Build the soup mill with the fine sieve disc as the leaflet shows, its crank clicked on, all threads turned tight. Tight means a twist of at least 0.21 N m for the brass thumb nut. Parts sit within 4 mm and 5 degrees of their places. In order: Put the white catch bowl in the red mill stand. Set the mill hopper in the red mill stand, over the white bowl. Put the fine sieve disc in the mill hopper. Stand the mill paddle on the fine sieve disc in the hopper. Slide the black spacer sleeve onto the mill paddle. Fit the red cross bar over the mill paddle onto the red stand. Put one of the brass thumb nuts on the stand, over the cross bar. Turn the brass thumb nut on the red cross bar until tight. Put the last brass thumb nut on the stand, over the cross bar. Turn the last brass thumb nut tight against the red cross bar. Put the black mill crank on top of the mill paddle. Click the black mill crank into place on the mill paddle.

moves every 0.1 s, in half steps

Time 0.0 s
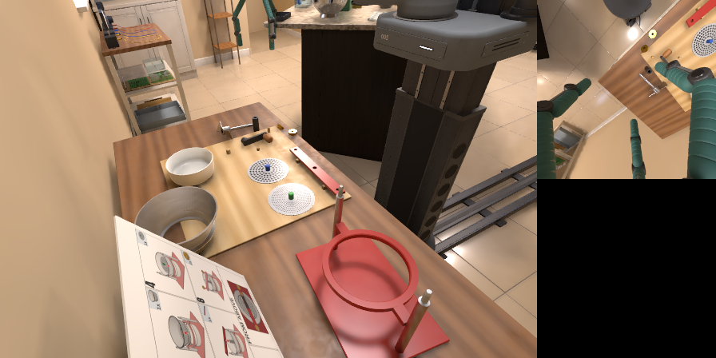C539 R488565507501600501546500411128e531453494

R500500500500500500460
R495506484500494500460
R483514458500482500460
R474524434502472501460
R467530419502466501460
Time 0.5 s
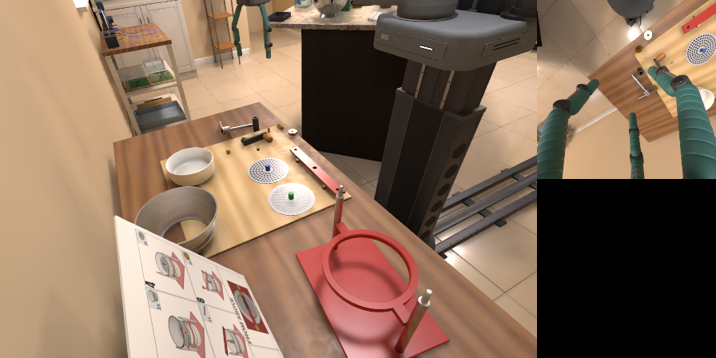C539 R484569497500600501559501419100e527454490

R465530413502462501460
R465530413500462503460
R466532411500460503460
R466530411500460503460
R466530411500460503463
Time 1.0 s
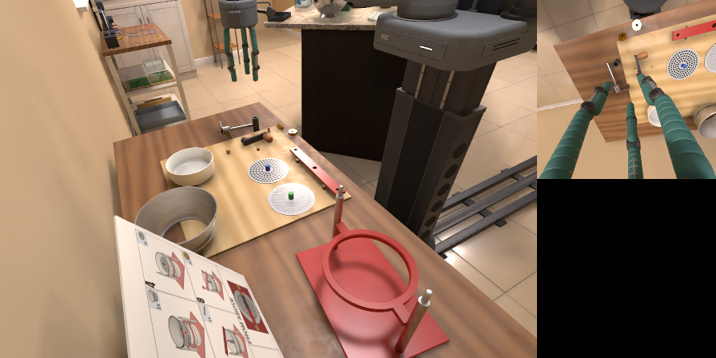C539 R474578472498600502585503447054e516460476

R465530413500460503500
R465532413503460502500
R466532411503462502500
R466530411502462501500
R465530413500462503500
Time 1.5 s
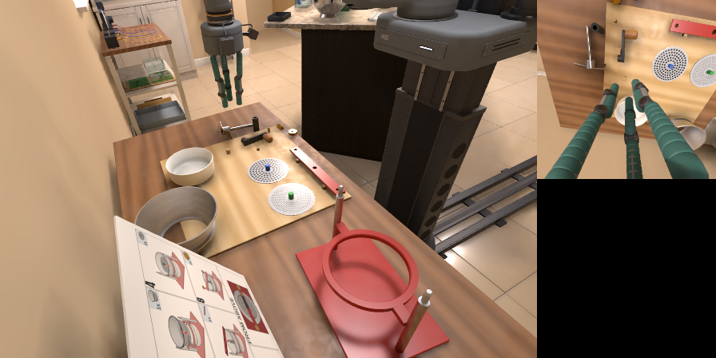C539 R464587448497600504598504482031e506469458

R465532413500462503500
R463532411502462501500
R464530410502460501500
R466530411502456504500
R465536415502456504500
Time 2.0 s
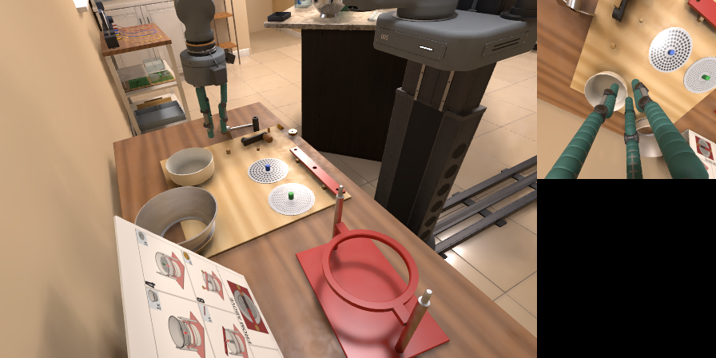C539 R454596423494600504597505522031e499482441

R466542418503460502500
R472548440502466501500
R482552467502472501500
R489538492500484503500
hold
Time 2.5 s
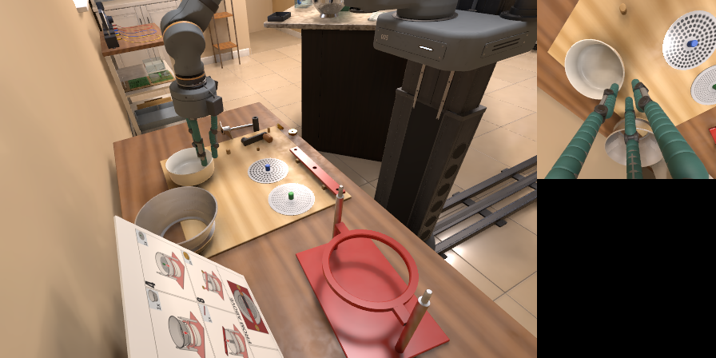C539 R449607412493600505589504545031e495497430

R500500503
hold
R500500500
R500502500500500500500
R500500500
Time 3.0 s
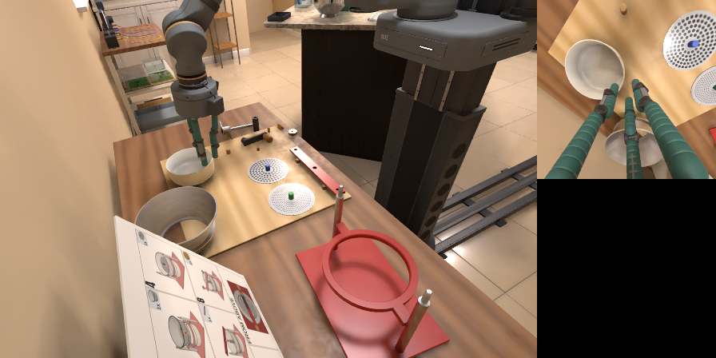C539 R449607412493600505589504545031e495496430

hold
hold
hold
R492524504
R487546508
R488554506
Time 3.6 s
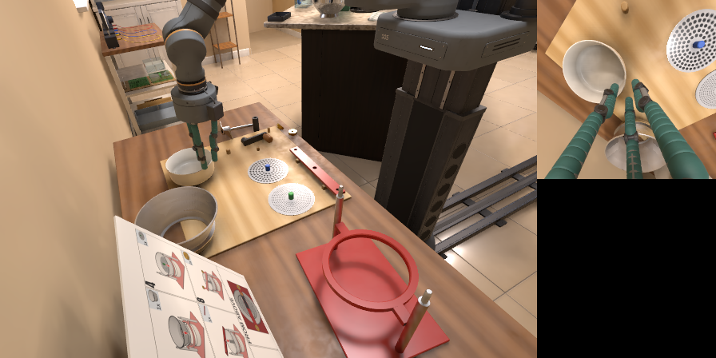C539 R448612413493600505589504545031e494501430

R492552504500500500469
R496542502
R497528500
R497514500
hold
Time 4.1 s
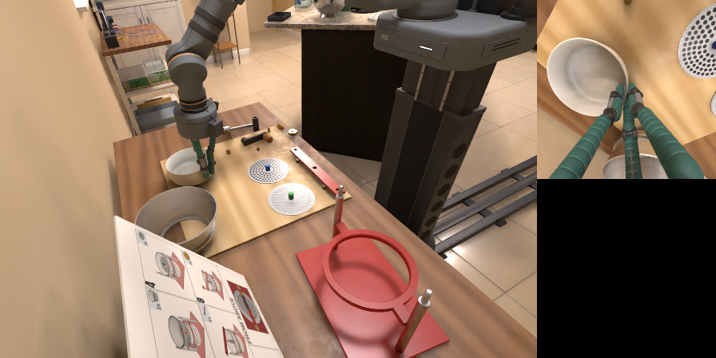C539 R446622414493600505589504545009e492510429

hold
hold
R506474502498494499500
R516450502498486499500
R545446506500480500500
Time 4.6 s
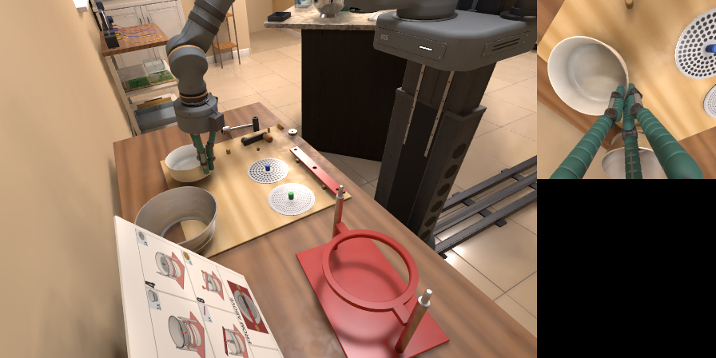C539 R448617414493600504587504550007e493504431

R579458508501474498500
R595472505501470498500
R600482501501468498500
R602486495501470496500
R603488491501470496500
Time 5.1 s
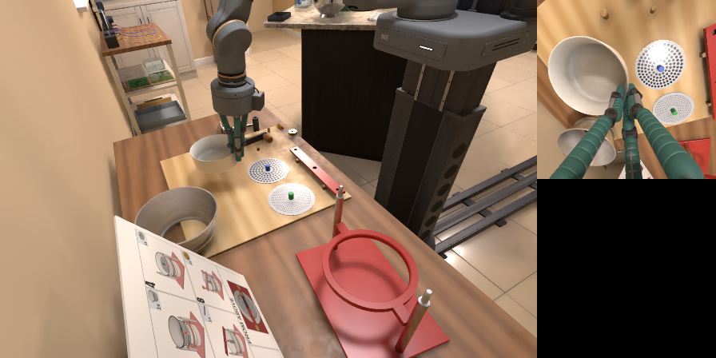C539 R473609414492600501569504572007e504485430

R602490485502472497500e550468482
R601490480501474498500
R601488477501476498500
R600488474500478497500
R598490470500480497500
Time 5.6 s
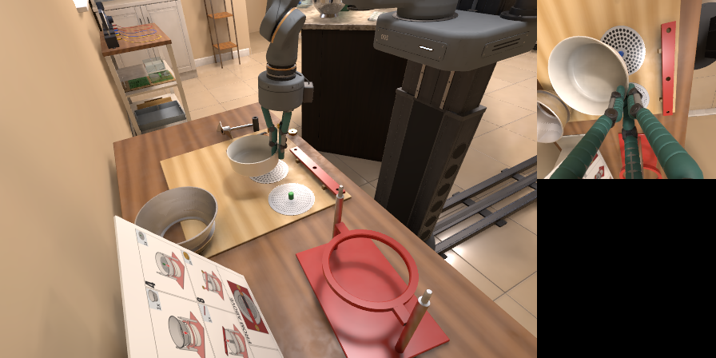C539 R500606408493600500550504587007e519477424

R600492468501478498500
R600492468501478498500
R598492467498478499500
R597494465498476499500
R597496465500476497500
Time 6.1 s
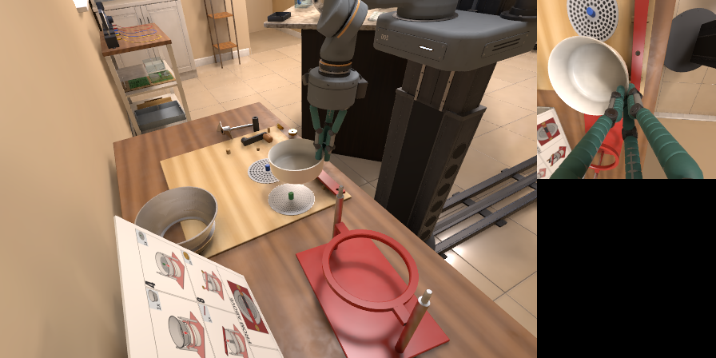C539 R527603399493600498530504595007e539473418

R597500462501476498500
R595506458500474500500
R593510454500472500500
R591514453498472499500
R588522447498472499500
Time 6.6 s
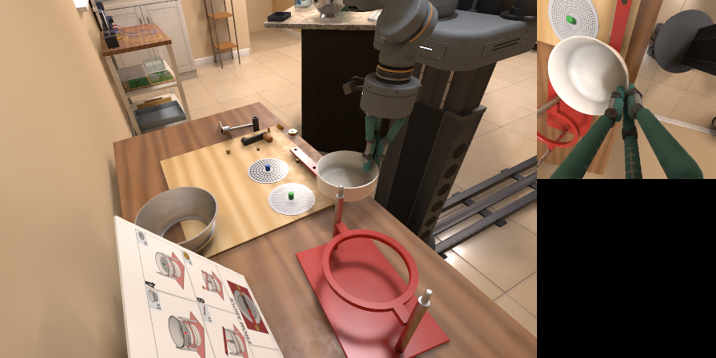C539 R553605387494600497505503600007e558475408

R582530446497470500500
R574538442499470502500
R566542439499470502500
R545540434497470500500
R518532434497474500500e512538457
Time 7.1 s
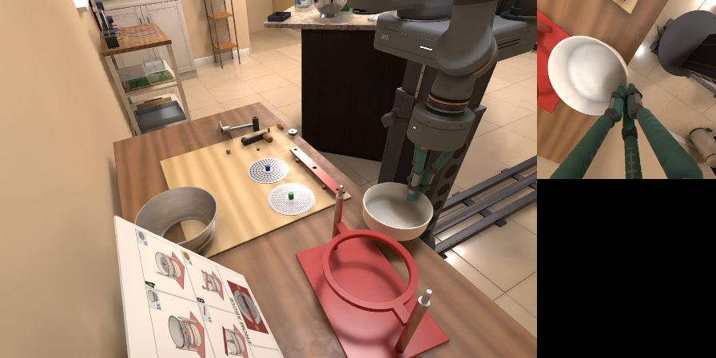C539 R572616371494600495476504597007e572486393

R486518441497484500500
R463508446497494500500
R452502448
R453502449
R458502452
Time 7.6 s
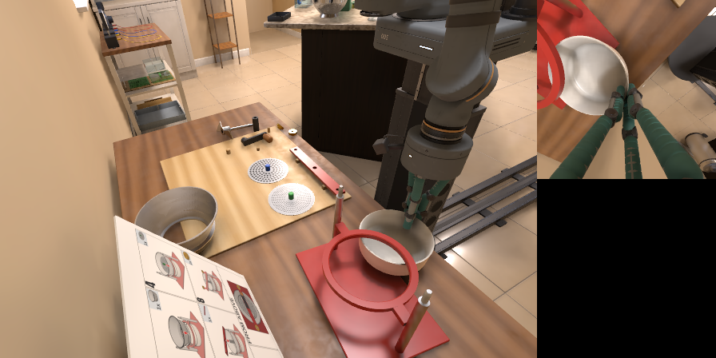C539 R564619356495600494469504595007e566490381

R465502460
R478500476
hold
hold
hold
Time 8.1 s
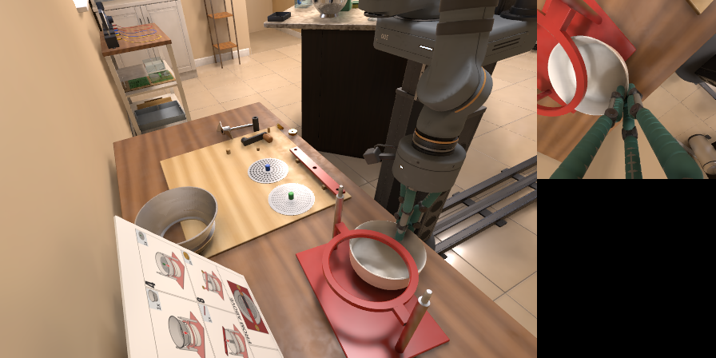C539 R559619351494600494470504595007e563491378

hold
hold
hold
R490500490500500503500
R481504481
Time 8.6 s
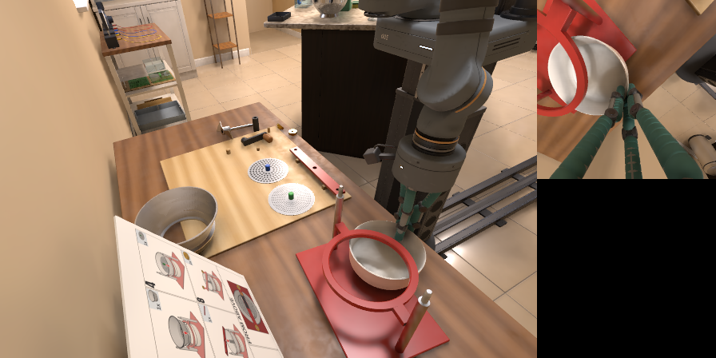C539 R558619350494600494470504595007e562491378

R481508481500498503500
R487510488
R493506493
hold
hold
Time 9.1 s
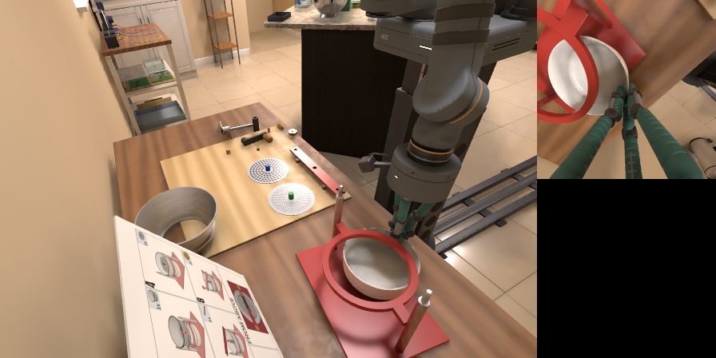C539 R555621347493600494469503595007e561494376

hold
R500500500500500500521
hold
hold
hold
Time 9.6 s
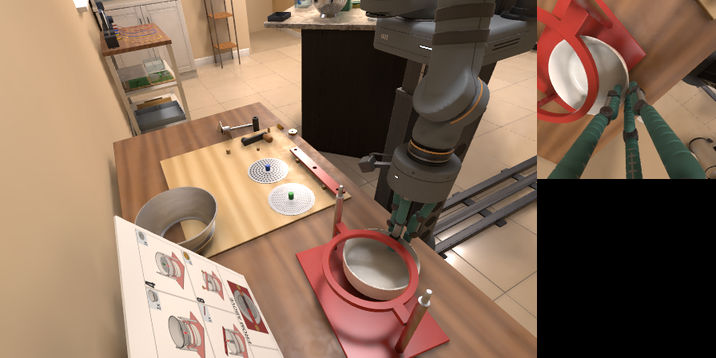C539 R555621347493600494469503595023e561494376

hold
hold
R503482502500500500510
R507454507
R508444513495500506540
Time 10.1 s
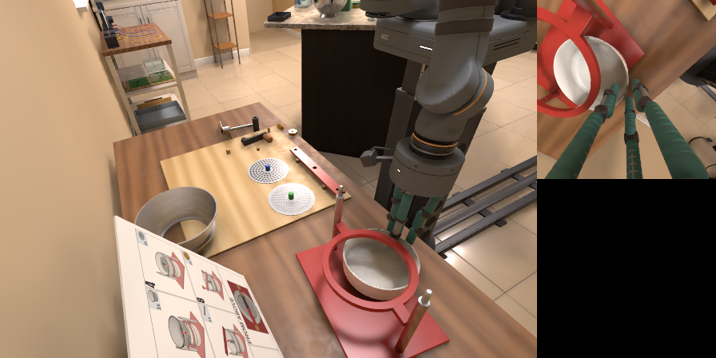C539 R556617347493600494469504595033e562490378

R510456517486500512540
R511472515481500516540
R509484514477500518540
R507490507477500518537e531520577
R506494502481500516500
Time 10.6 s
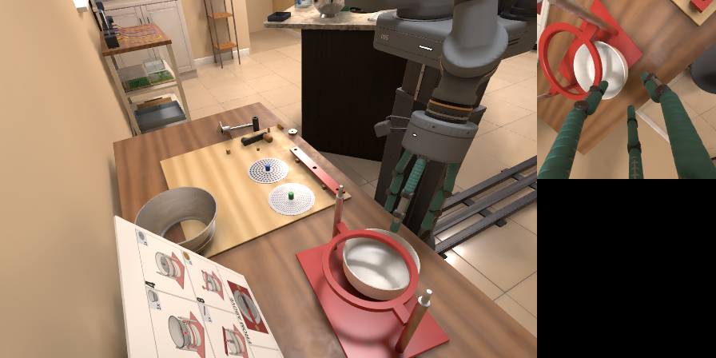C539 R558609351478594476467516593077e569488398

R501500496485500514500
R493502493481500516500
R486504492478500521500
R484506488475500524500
R481510481475500524500e528554530
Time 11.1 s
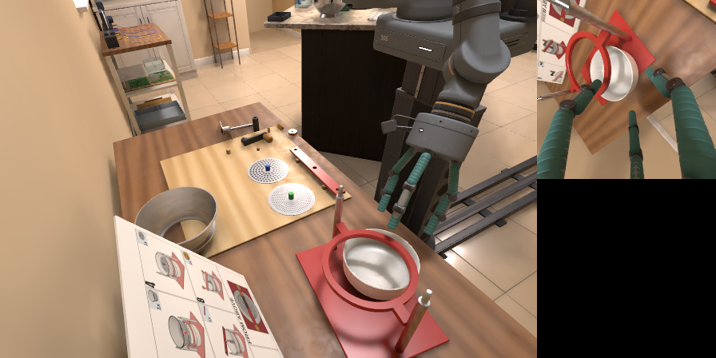C539 R555609349462583459464527589096e576499410

R481512479476500522500e524550515
R480516480480500518500e516546499
R480522480489498509500e500538483
R479522478e488522476
R479516478e484514474
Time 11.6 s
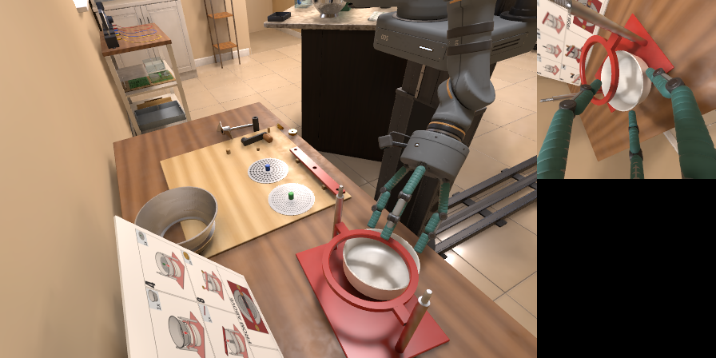C539 R550614343453571448459535584096e578510409

R479508478500500500500
R478502479
R479500478
R479502478
R484500481
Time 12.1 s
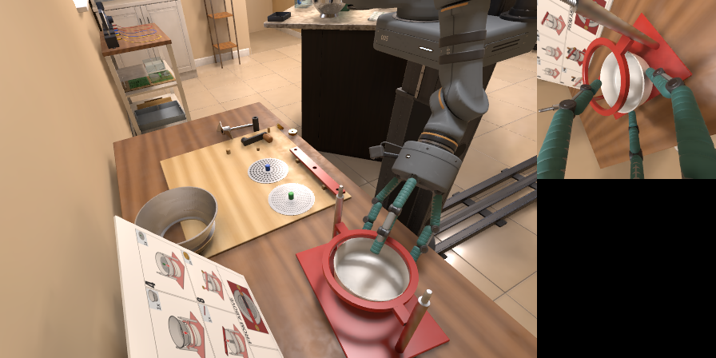C539 R545615337453571448459535584096e573511404

R493500490
hold
hold
hold
hold
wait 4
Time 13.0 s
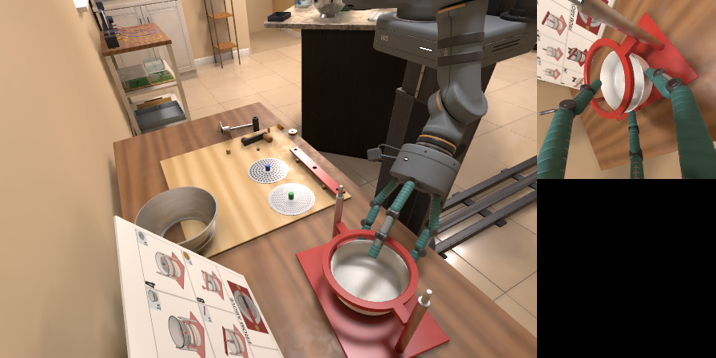C539 R544615335453571448459535584096e572512404

R496500495
R491500489
R491500486
R491500489
R495500494
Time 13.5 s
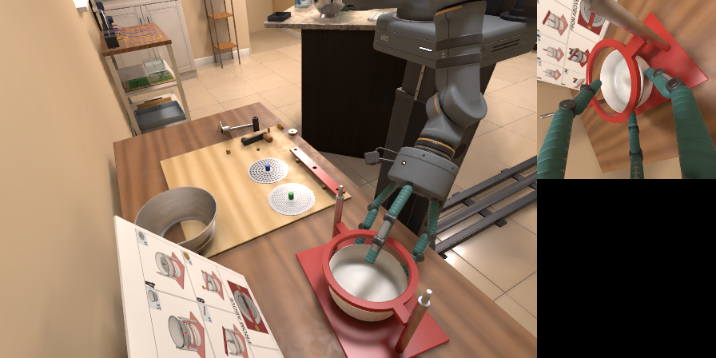C539 R542615333452571448459535584096e571512402

hold
hold
R515482516498504496500
R526460532496508492490
R522432538493516483460
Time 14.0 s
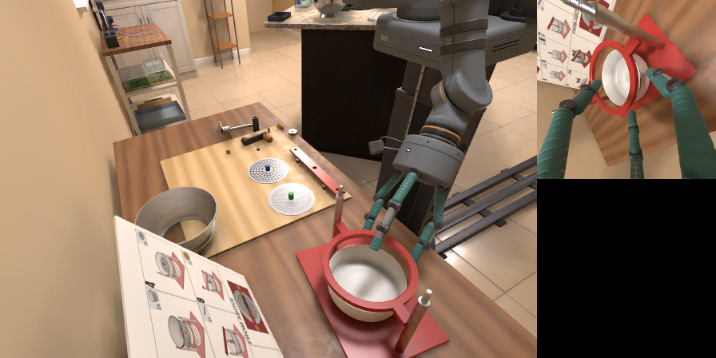C539 R545609337454572448464539585094e573508405

R504416532489524475460
R471416513490526473460
R442424495492526474460
R425430488492524474460
R421436490490524476465
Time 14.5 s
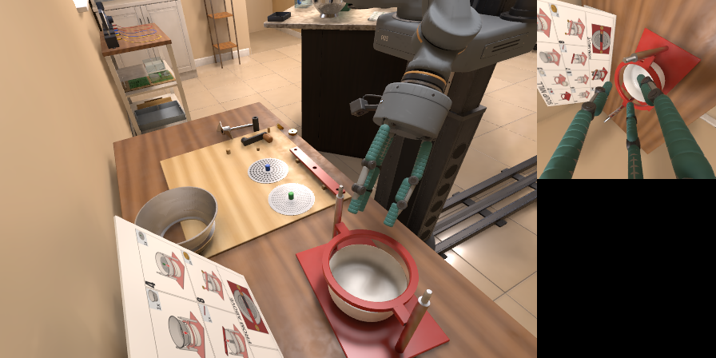C539 R533588338460578451496552585052e563487413

R415442495492526477500
R413450501492526477500
R408458507492526474500
R404466517492528474500
R402478525492530474500
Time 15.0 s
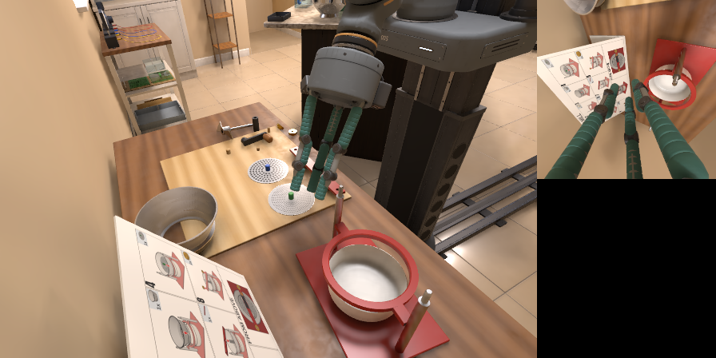C539 R508576341468583454531555578031e544474415

R408490532493530475500
R426498530496524482500
R443504528497518488500
R451506526497516490500
R451506526497514490500
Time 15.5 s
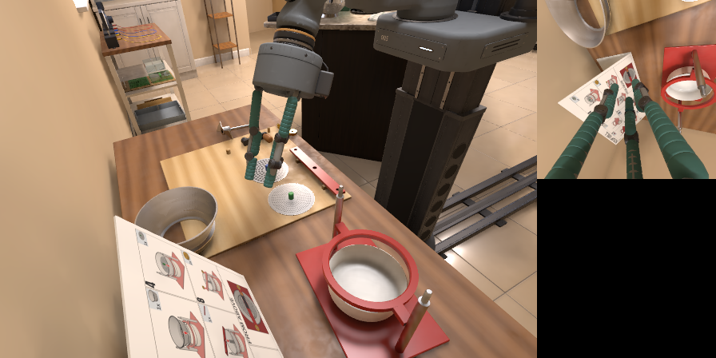C539 R490576349472585456553552567031e531468415

R454508526499512492500
R457512525500514490500
R457510528500514490500
R458508531500512490500
R445514542499518487500
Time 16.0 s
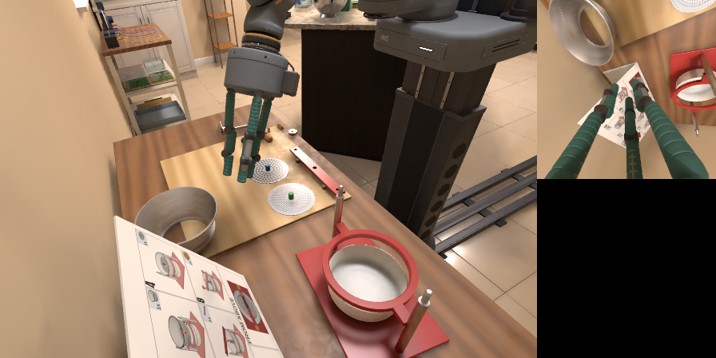C539 R479579357476587458565547559031e524467411

R430522555499524482500
R426530568498528479500
R429532574498530479500
R435534576498530479500
R439538577498530479500
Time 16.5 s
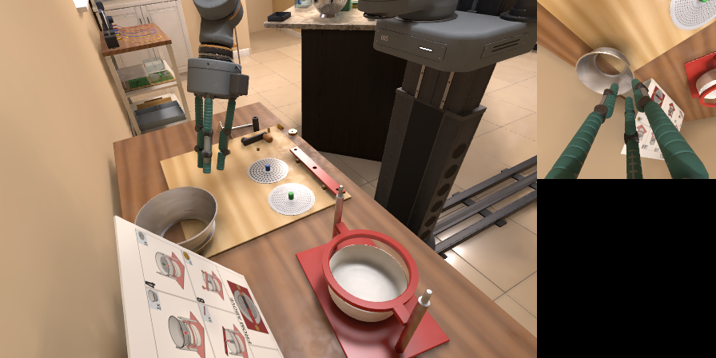C539 R460588376483591462586532539031e509475420

R446544574499530482500
R451550568500528483500
R462552542501524486500
R478552514501518488500
R492534497499510494500
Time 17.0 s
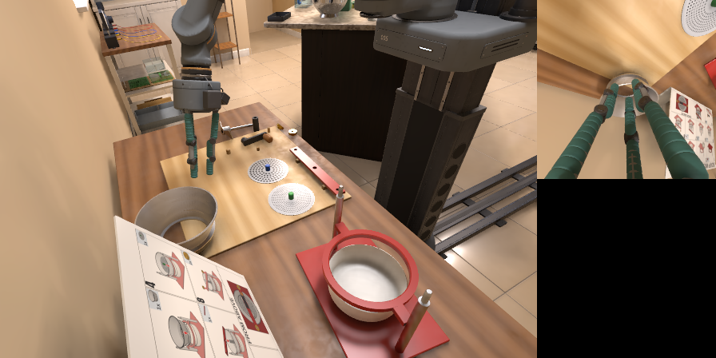C539 R450602388489593465597518518031e497489427

R498512496
R500500500500502500500
hold
hold
R500500497
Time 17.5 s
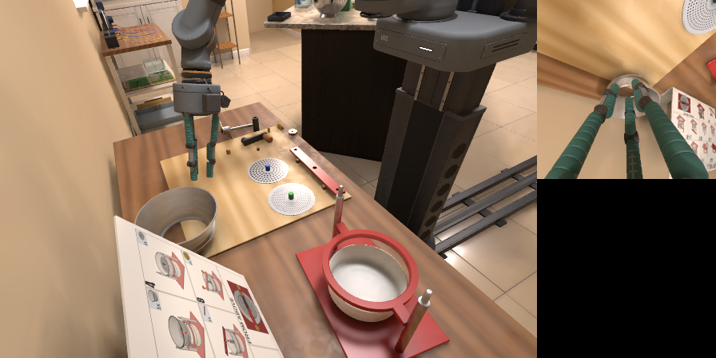C539 R450602388489593464597518517031e497490427

hold
hold
R492522494
R483544485
R484554481
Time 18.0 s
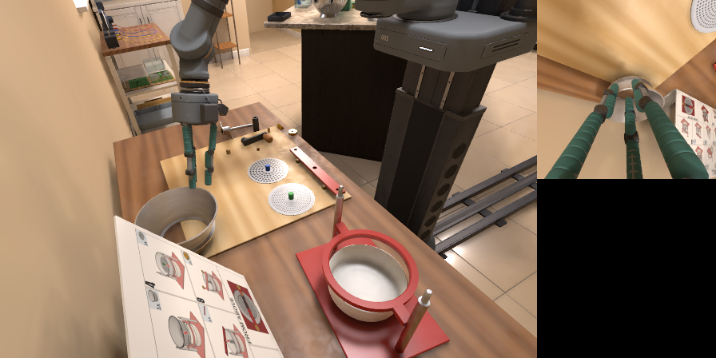C539 R448609386489593465597518517031e495496426

R489552482500500503469
R495540484
R497526488
R496512495
hold
